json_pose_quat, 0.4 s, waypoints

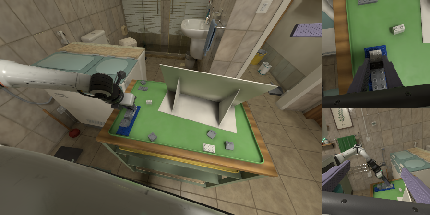R 435 -207 448, -3 100 -7, 94 1 -34, 128. L 463 275 50, 42 3 -91, 6 -100 0, 31. Base. Head 15 50. Camera 143 20 498, 62 17 -77, 26 -97 0
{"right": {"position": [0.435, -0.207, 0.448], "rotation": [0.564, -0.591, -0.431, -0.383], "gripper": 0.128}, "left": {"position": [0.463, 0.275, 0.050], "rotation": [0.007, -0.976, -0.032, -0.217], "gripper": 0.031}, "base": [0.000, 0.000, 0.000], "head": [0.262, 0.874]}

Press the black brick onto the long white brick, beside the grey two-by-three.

{"right": {"position": [0.436, -0.206, 0.448], "rotation": [0.564, -0.590, -0.431, -0.383]}, "left": {"position": [0.463, 0.276, 0.049], "gripper": 0.044}}
